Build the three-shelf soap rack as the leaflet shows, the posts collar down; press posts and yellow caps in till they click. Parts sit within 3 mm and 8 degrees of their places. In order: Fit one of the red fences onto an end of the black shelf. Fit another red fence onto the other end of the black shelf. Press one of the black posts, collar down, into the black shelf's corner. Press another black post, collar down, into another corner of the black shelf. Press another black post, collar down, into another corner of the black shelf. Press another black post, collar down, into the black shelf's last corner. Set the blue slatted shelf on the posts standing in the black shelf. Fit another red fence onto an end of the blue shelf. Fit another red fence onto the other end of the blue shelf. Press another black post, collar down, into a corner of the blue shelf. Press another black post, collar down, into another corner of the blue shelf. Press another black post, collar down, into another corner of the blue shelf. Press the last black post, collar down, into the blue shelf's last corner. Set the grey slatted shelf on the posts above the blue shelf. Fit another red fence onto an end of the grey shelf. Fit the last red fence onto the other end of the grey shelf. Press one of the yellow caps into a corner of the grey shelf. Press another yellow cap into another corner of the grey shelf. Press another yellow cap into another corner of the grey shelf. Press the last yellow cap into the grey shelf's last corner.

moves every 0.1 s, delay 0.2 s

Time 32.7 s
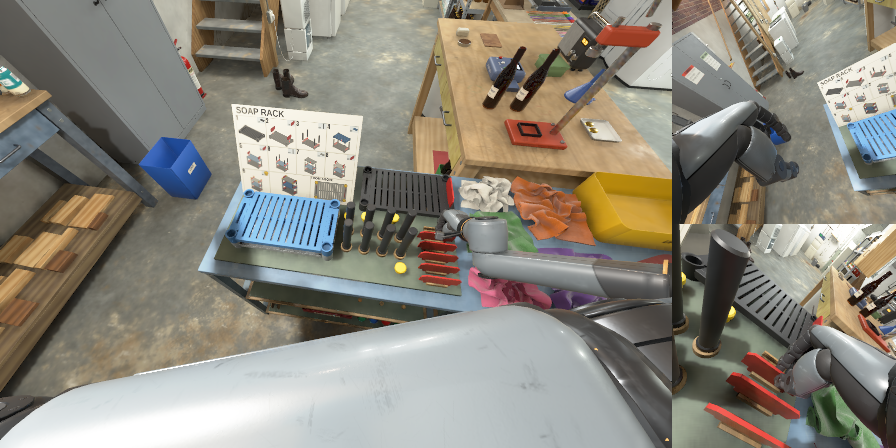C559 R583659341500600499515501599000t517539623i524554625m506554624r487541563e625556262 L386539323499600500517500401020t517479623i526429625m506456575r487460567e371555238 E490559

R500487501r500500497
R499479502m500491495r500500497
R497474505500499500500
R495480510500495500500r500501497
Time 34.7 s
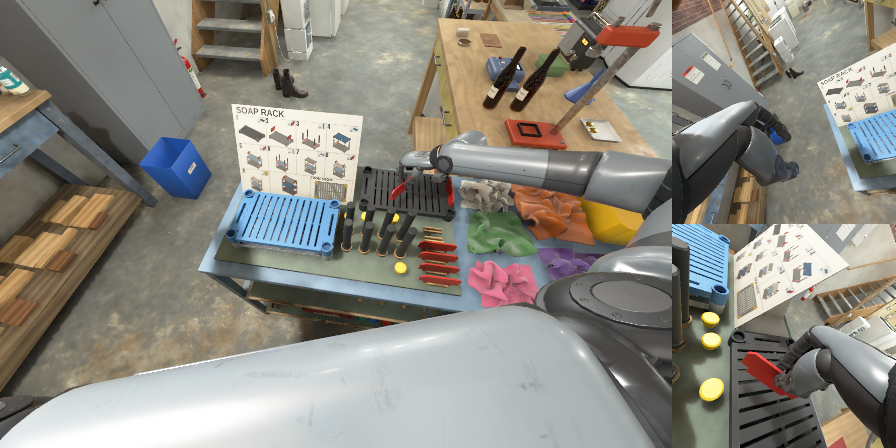C558 R553643384497600500425497566000t517539623i524554625m506554624r486542557e610556298 L386539323499600500517500401020t517479623i526429625m506456575r487460567e371555238 E490559

R473502515501482500500
R472502516500481500500
R472503516500481500500
R473503515501482501500
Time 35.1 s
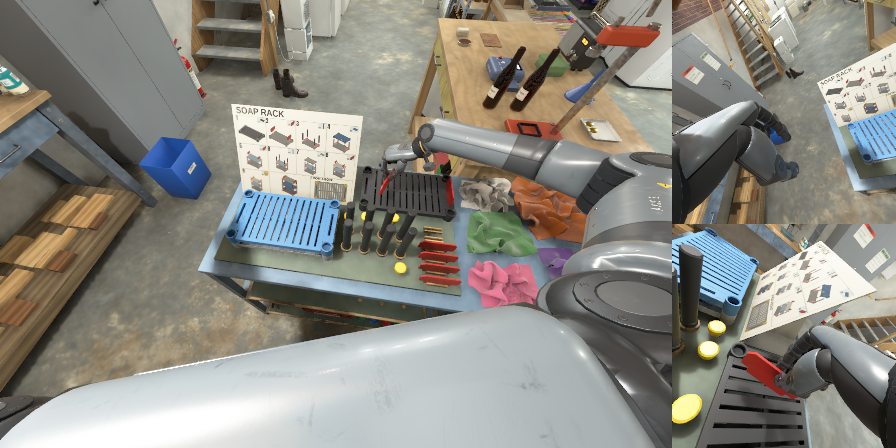C558 R541644391496600500409496542000t517539623i524554625m506554624r486542557e599564308 L386539323499600500517500401020t517479623i526429625m506456575r487460567e371555238 E490559

R474503514501483501500
R480504511501487500500
R487505507501491500500
R494507503500495500500
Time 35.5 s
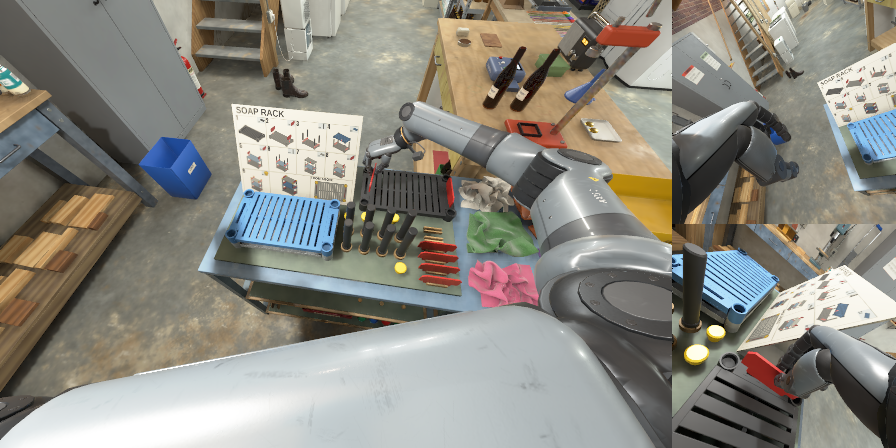C559 R529646397495600499402495517000t517539623i524554625m506554624r486542557e583570316 L386539323499600500517500401020t517479623i526429625m506456575r487460567e371555238 E490559

R497508501
R499507501
R500505500i499488495m500492496
hold
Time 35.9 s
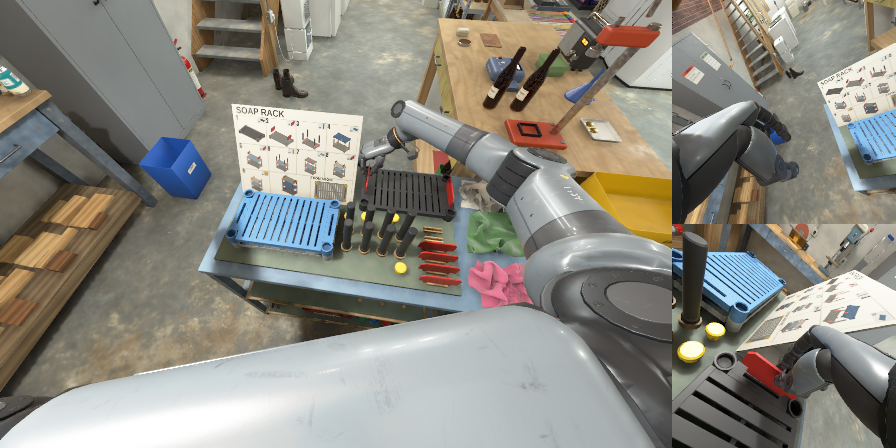C559 R528649398494600499401495514000t517539623i524554625m506554624r486542557e577572318 L386539323499600500517500401020t517479623i526429625m506456575r487460567e371555238 E490559

R500500500
hold
hold
R500501500500499500500
R500503501500498500500
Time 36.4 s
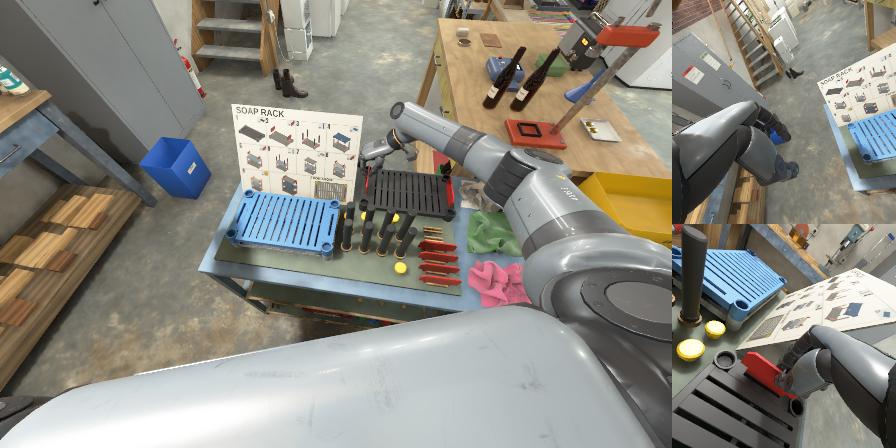C558 R528649398495600499401495514000t517539623i524554625m506554624r486542557e577572318 L386539323499600500517500401020t517479623i526429625m506456575r487460567e371555238 E490559

R500505501500498500500
R500507500
R500508500
R500508500
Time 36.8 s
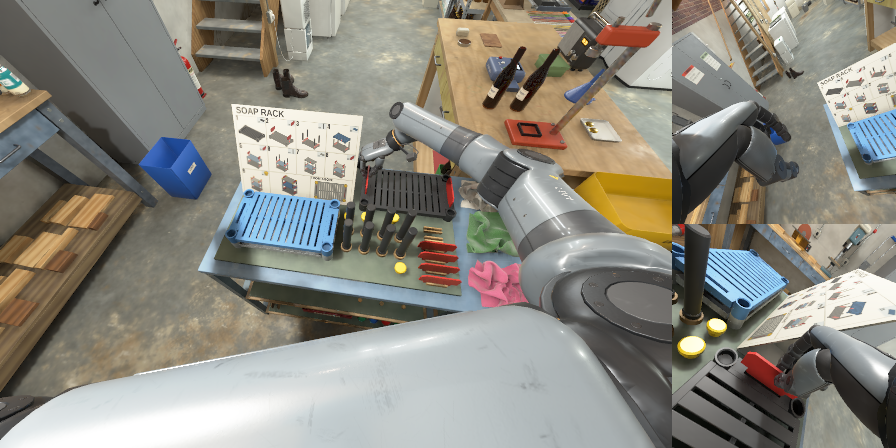C559 R528651398495600499401495511000t517539623i524554625m506554624r486542557e574573319 L386539323499600500517500401020t517479623i526429625m506456575r487460567e371555238 E490559

R500507500
R500507500
hold
hold
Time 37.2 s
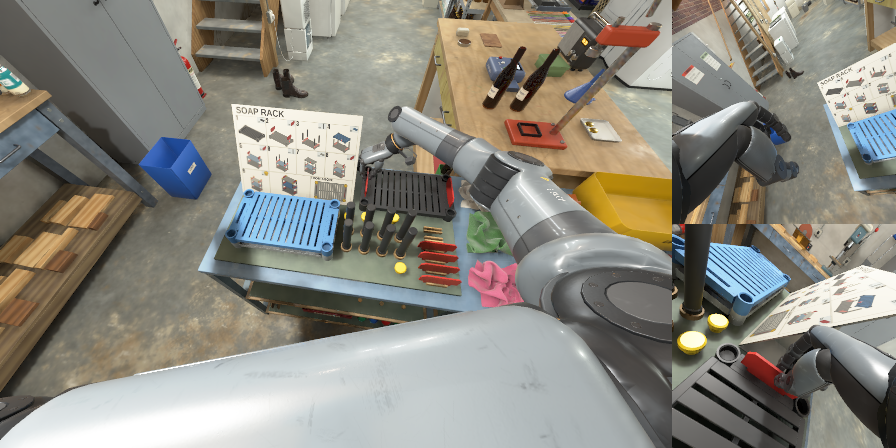C559 R528655398495600499401495512000t517539623i524554625m506554624r486542557e571575319 L386539323499600500517500401020t517479623i526429625m506456575r487460567e371555238 E490559

hold
R500499500500499500500t502514495i499491496m500494497
Rt501505499i500497499m500498499
R500499500t500499500i500501500m500501500
R500498500t500499500i500501500m500501500
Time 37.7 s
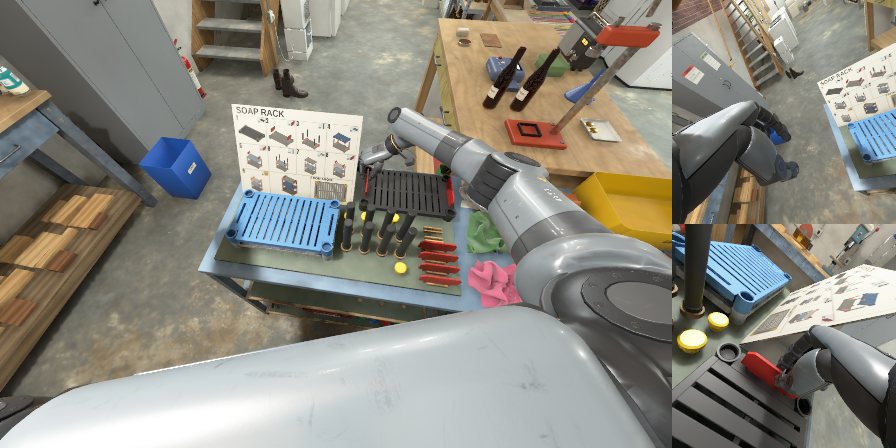C559 R528655398495600499401495511000t517538624i524555625m506554624r486542557e571575319 L386539323499600500517500401020t517479623i526429625m506456575r487460567e371555238 E490559

R500494500t500499500i500502500m500502500
R502489500t500498500i500502500m500502500e509492500
R508486499t500495500i501506500m500505500r500499502
R513485498t500493500i501508500m500507500r500499505
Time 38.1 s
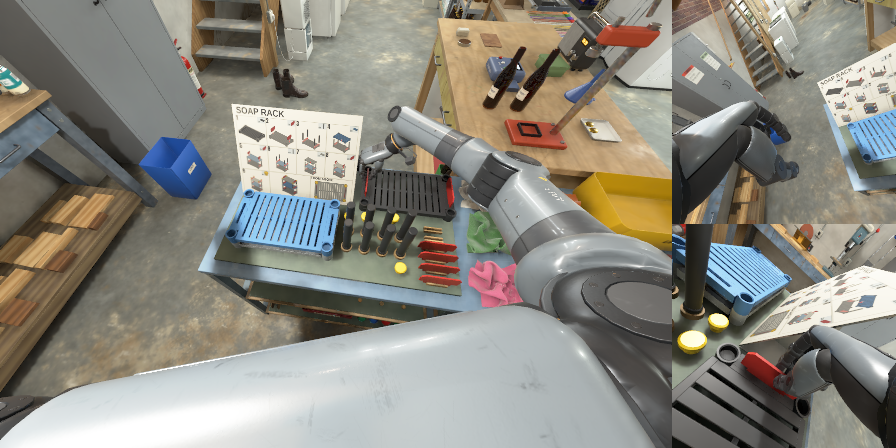C559 R528653398495600499401495511004t517537624i524557625m506556625r486542557e573573319 L386539323499600500517500401020t517479623i526429625m506456575r487460567e371555238 E490559

R513488498i501506500m500506500r500499505
R511493498500500500500r500499506
R507498499r500499505
hold
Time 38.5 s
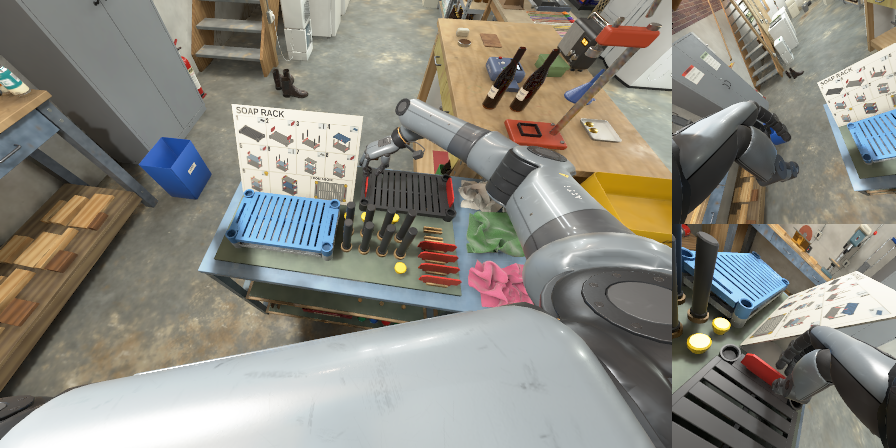C558 R533647398495600499401495511017t517530624i525564625m506563625r487541562e579571318 L386539323499600500517500401020t517479623i526429625m506456575r487460567e371555238 E490559

Rr500500502
hold
R500499500r500500501
Le501507507
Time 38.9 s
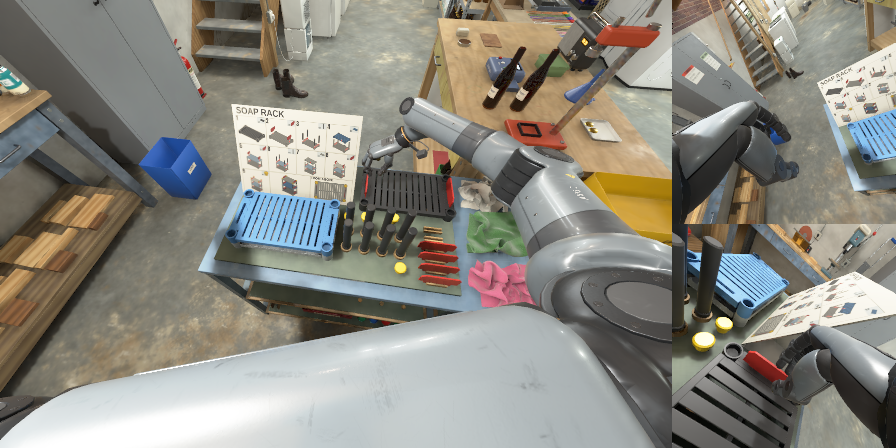C559 R534647398495600499401495511018t517530624i525565625m506564625r487540566e580571318 L386539323499600500517500401020t517479623i526429625m506456575r487460567e371555238 E490559

Le503514516
Le503514515
hold
hold
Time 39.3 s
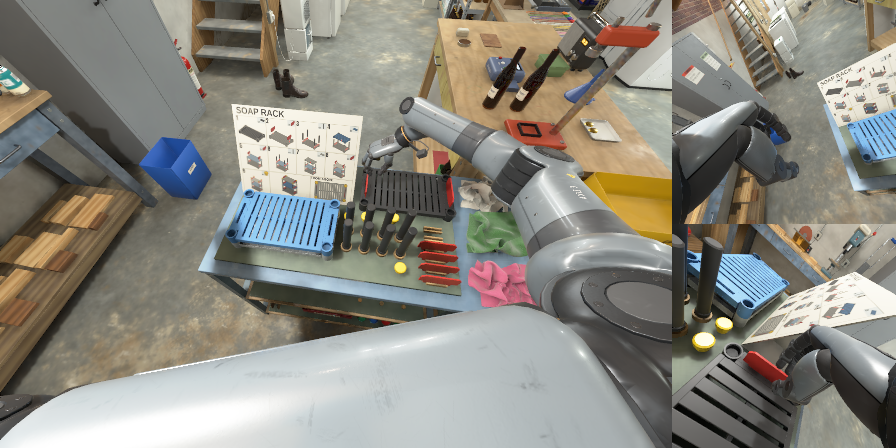C558 R534647398495600499401495511018t517530624i525565625m506564625r487540567e579571318 L386539323500600500516500401020t517479623i526429625m506456575r487460567e372559243 E490559

hold
hold
R500497500 L500498500
R500492500e500491500 L500492500e501494502
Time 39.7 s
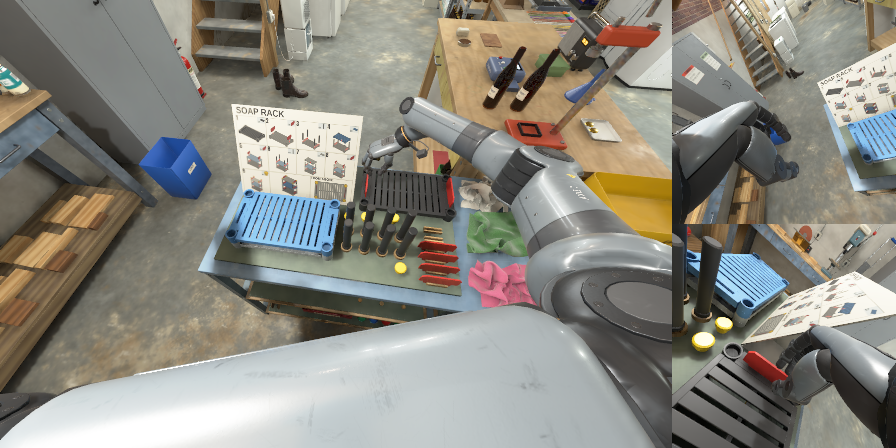C558 R534647398495600499401495511018t517530624i525565625m506564625r487540567e579571318 L386539323499600500517500401020t517479623i526429625m506456575r487460567e372559243 E490559

R500486500e499483500 L500485500e501487502
R500480500e500479500 L500480499e500480500
R500475499e503479499 L500476499e499477501
R500474499e503478499 L500475499e500476502
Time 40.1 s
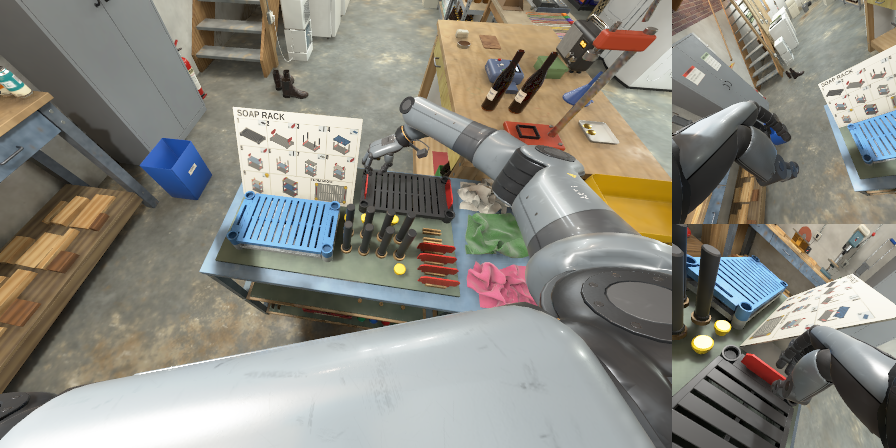C559 R534647397495600499401495511018t517530624i525565625m506564625r487540567e580569318 L386539323499600500517500401020t517479623i526429625m506456575r487460567e372558244 E490559

R500478500e501478500 L500477500e500477501
R500483500e499481500 L500482500e500482500
R500481500e500481500 L500481500e500481500
R500481500e500481500 L500481500e500480500
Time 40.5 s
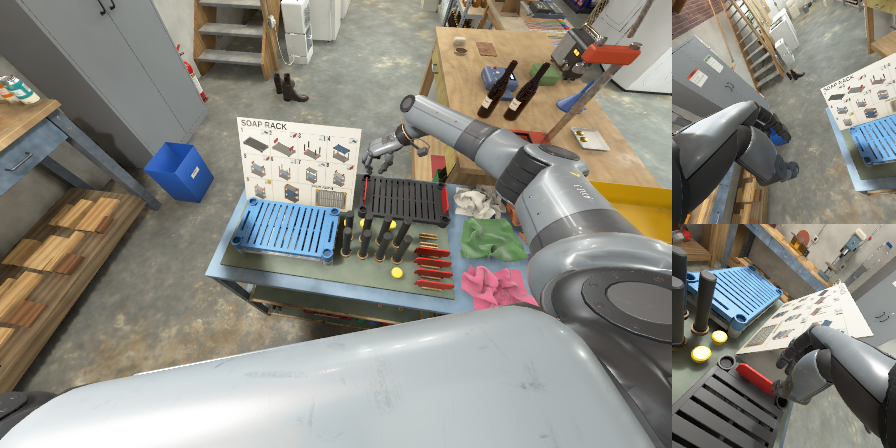C558 R534645398495600499401495511018t517530624i525565625m506564625r487540567e580569318 L386537323499600500517500401020t517479623i526429625m506456575r487460567e372557244 E490559

R500482500e500482500 L500482500e500482500
R500483499e500483500 L500483500e500483500
R500482500e500482500 L500482500e500482500
R500482500e500483500 L500482500e500482500
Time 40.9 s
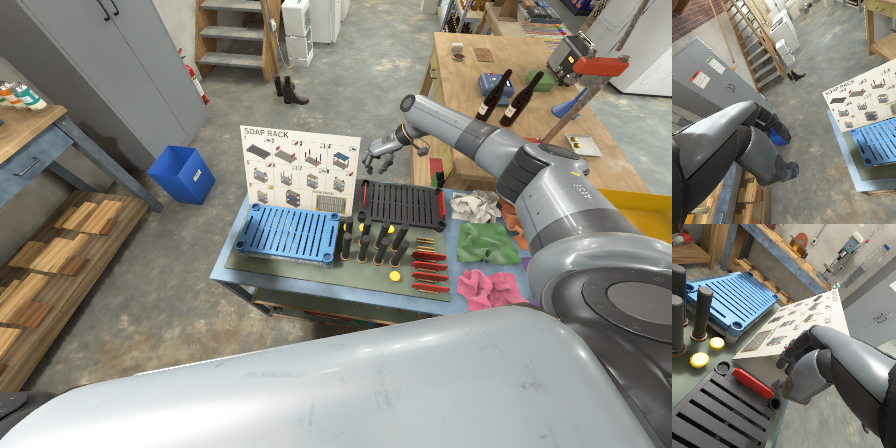C558 R534645398495600499401495511018t517530624i525565625m506564625r487540567e581568318 L386537323499600500517500401020t517479623i526429625m506456575r487460567e372557244 E490559

R500482500e500483500 L500482500e500483500
R500483500e500482500 L500483499e500483500
R500485500e499484500 L500485499e500485500
R500484500e499484499 L500484500e500484500
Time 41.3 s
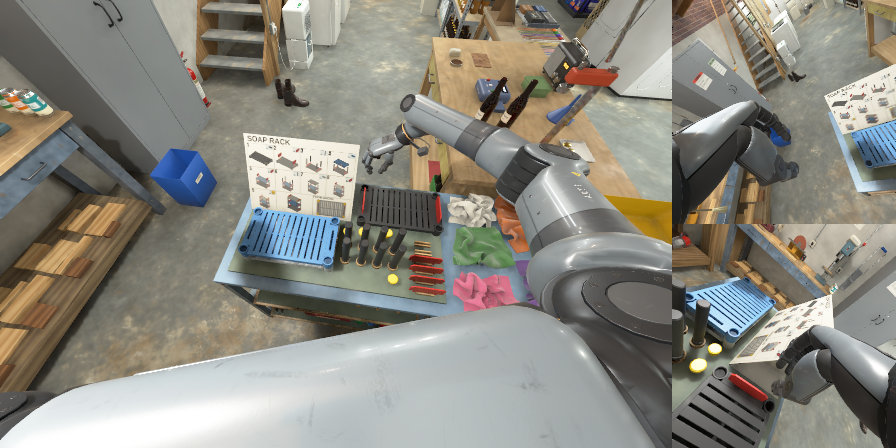C559 R534645398495600499401495511018t517529624i525565625m506564625r487540567e581568318 L386537323499600500517500401020t517479623i526429625m506456575r487460567e372557244 E490559

R500486500e498484500 L500486500e501485499
R500492500e497488500 L501492500e501491498
Re497495500
hold
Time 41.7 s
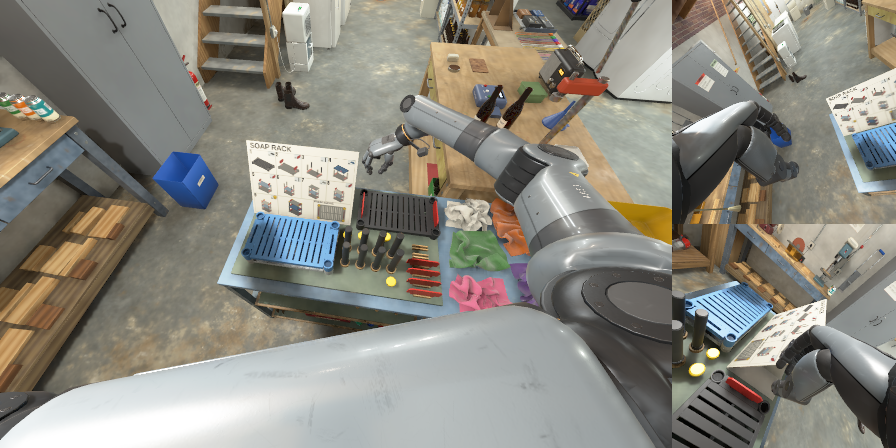C558 R534646398495600499401495511018t517529624i525565625m506564625r487540567e580570318 L386539323499600500517500401020t517479623i526429625m506456575r487460567e372559244 E490559

hold
R501499500 L500499500
hold
R500499499500501500500t500496500i500504500m500505500
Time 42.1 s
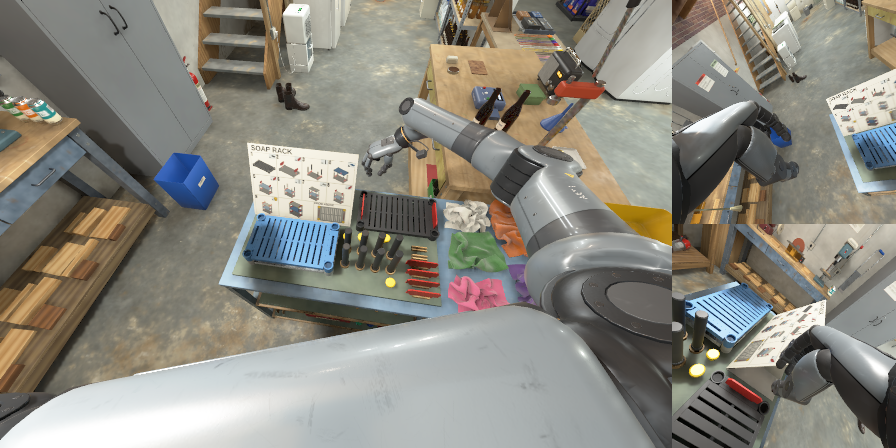C559 R534647398495600499401495511018t517530624i525565625m506564625r487540567e579571318 L386540323499600500517500401020t517479623i526429625m506456575r487460567e372560244 E490559

R499500497500503500500t500490500i501509500m500510500
R497502493500506500500t500486500i501514500m500514500
R494503489500509499500
R493503485500513499500
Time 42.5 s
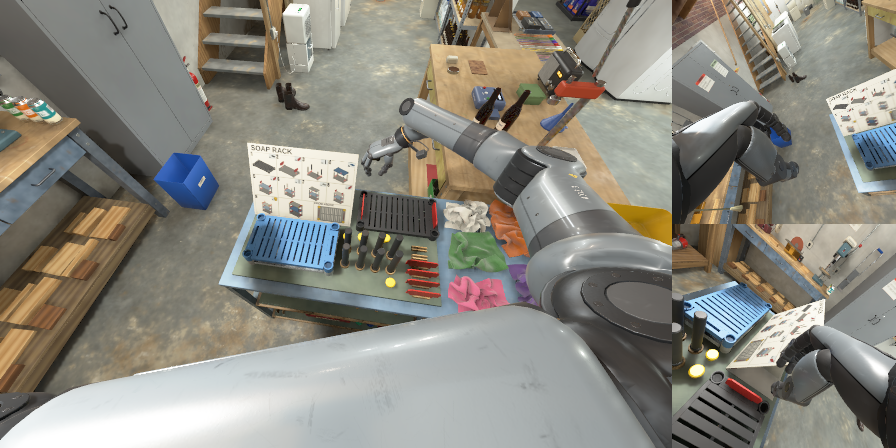C559 R534647397495600499401495514032t517523624i526571625m506571625r487540567e583571316 L386539323499600500517500401020t517479623i526429625m506456575r487460567e372560244 E490559

R491504482500516500500
R490505479500518500500
R489506479500518500500e520486490
R489506479500518500500
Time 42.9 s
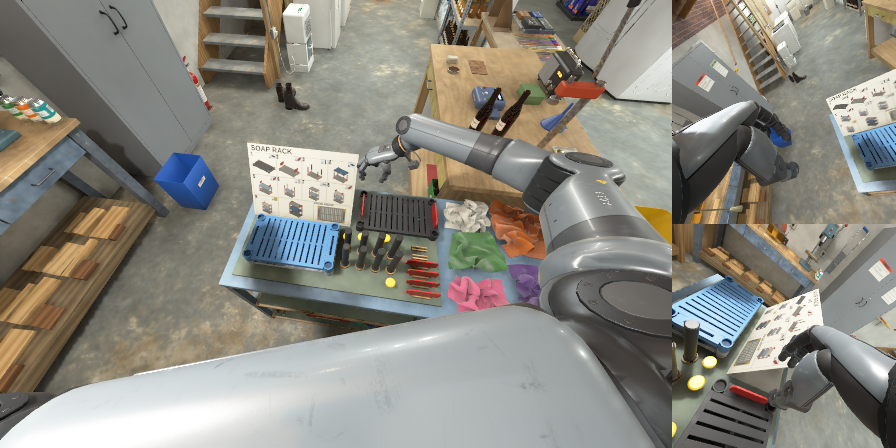C559 R530649390496600500406497535048t517515624i526579625m506579625r487540567e594568311 L386539323499600500517500401020t517479623i526429625m506456575r487460567e372560244 E490559

R489505480500518500500
R489506478499518500500
R488506478499518500500
R489505479500519500500
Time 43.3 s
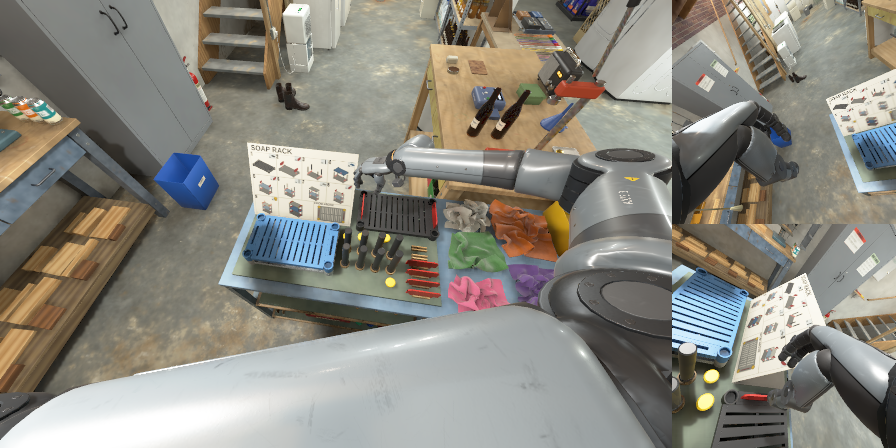C559 R526652381497600500419497559048t517515624i526579625m506579625r487540567e600565307 L386539323499600500517500401020t517479623i526429625m506456575r487460567e372560244 E490559

R490505480501519500500
R490505481501519500500
R490505482500518500500
R490505482500518499500e496523487
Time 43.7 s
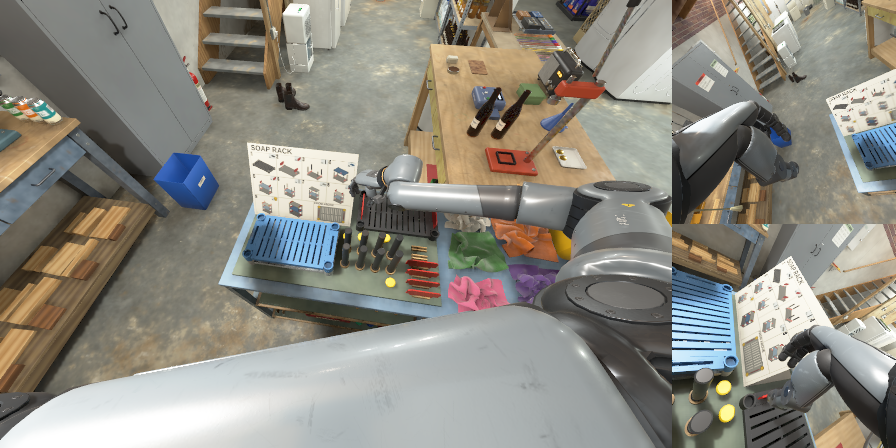C558 R521655371498600500438498579048t517515624i526579625m506579625r487540567e602577298 L386539323499600500517500401020t517479623i526429625m506456575r487460567e372559244 E490559

R490505481500518499500e494522489
R490506480500519499500e492523489
R490506480500519499500
R490505480500518500500
